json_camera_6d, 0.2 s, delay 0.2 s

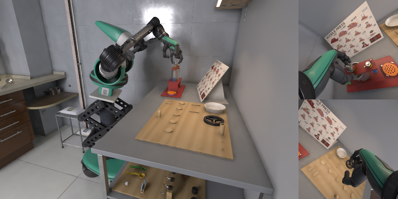R 137 -243 1001, 5 94 34, 100 -4 -6, 17, tips 17 24 106, 17 70 108, 6 43 74, -10 40 66, -21 39 59. L 224 -313 1404, 0 94 34, -99 -4 10, 37, tips 15 -21 124, 24 -73 126, 6 -73 125, -10 -41 65, -21 -39 60. Base. Camera 447, 0 -94 -35
{"right": {"position": [0.137, -0.243, 1.001], "rotation": [0.040, -0.346, 0.937, 0.998, -0.037, -0.056], "gripper": 0.017, "thumb": [0.017, 0.024, 0.106], "index": [0.017, 0.070, 0.108], "middle": [0.006, 0.043, 0.074], "ring": [-0.010, 0.040, 0.066], "little": [-0.021, 0.039, 0.059]}, "left": {"position": [0.224, -0.313, 1.404], "rotation": [-0.105, 0.338, -0.935, -0.994, -0.039, 0.098], "gripper": 0.037, "thumb": [0.015, -0.021, 0.124], "index": [0.024, -0.073, 0.126], "middle": [0.006, -0.073, 0.125], "ring": [-0.010, -0.041, 0.065], "little": [-0.021, -0.039, 0.060]}, "base": [0.000, 0.000, 0.000]}

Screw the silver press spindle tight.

{"right": {"position": [0.137, -0.243, 1.001], "rotation": [0.040, -0.346, 0.937, 0.998, -0.037, -0.056], "gripper": 0.017, "thumb": [0.017, 0.024, 0.106], "index": [0.017, 0.069, 0.108], "middle": [0.006, 0.043, 0.074], "ring": [-0.010, 0.040, 0.066], "little": [-0.021, 0.039, 0.059]}, "left": {"position": [0.225, -0.313, 1.404], "rotation": [0.755, 0.228, -0.614, -0.655, 0.265, -0.707], "gripper": 0.036, "thumb": [0.014, -0.021, 0.124], "index": [0.024, -0.071, 0.125], "middle": [0.006, -0.072, 0.125], "ring": [-0.010, -0.040, 0.066], "little": [-0.021, -0.039, 0.059]}, "base": [0.000, 0.000, 0.000]}
